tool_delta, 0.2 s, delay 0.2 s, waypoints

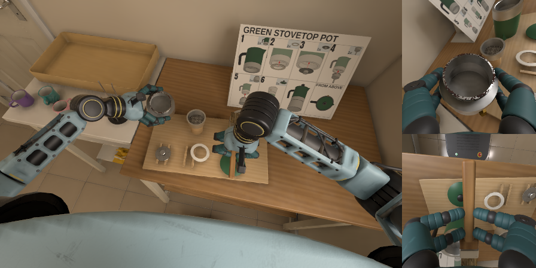R 94 533 226, -7 99 8, -99 -8 12, 10, tips 19 -13 108, 19 13 108, -19 13 108, -19 -13 108. L -138 534 390, 68 58 45, 25 40 -88, 83, tips 19 49 131, 19 -50 132, -19 -53 132, -19 52 132. Base. Head 8 62. Camera 674, 0 88 47, 100 0 0

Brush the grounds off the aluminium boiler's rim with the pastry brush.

R490605498497497423490t500506497i500490494m500491494r500509494 L500500499500500500485t500485500i500523500m500526500r500474500 B500500500 E500498
